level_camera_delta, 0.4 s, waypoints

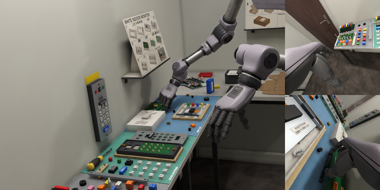R 60 684 1863, -34 93 14, -48 -4 -88, 34, tips 15 13 124, 23 80 126, 5 44 74, -11 40 66, -27 38 59. L 204 423 909, 0 100 0, 93 0 36, 96, tips 15 12 123, 26 -105 124, 5 -106 125, -16 -106 122, -40 -102 103. Base. Camera 706, -3 30 95, 99 11 0

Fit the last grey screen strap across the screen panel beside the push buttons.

R497501501500500500499t500500500i500501500m500500500r500501500l500500500 B500500500
